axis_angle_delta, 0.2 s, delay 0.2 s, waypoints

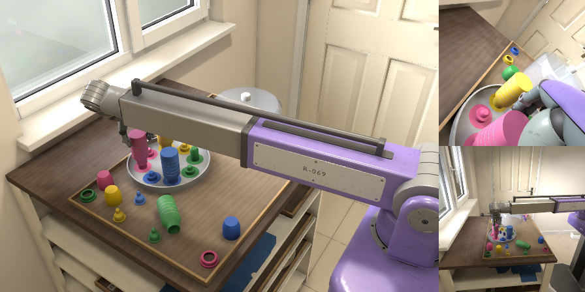R 826 5 132, -1 1 -100, -6 -100 -1, 46, tips 15 16 122, 21 77 123, 4 77 123, -12 71 119, -27 73 107. Base. Camera 37 669 856, 47 -64 -61, -82 -57 -3

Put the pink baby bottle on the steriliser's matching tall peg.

position: 0.0 0.0 -1.8; rotation: -0.66 -0.66 0.37 0.7; gripper: 3.1; thumb: 0.0 0.7 -0.1; index: 0.0 -0.2 0.0; middle: 0.0 -0.5 -0.1; ring: 0.0 0.0 0.0; little: 0.0 0.0 0.0
base: 0.0 0.1 0.0
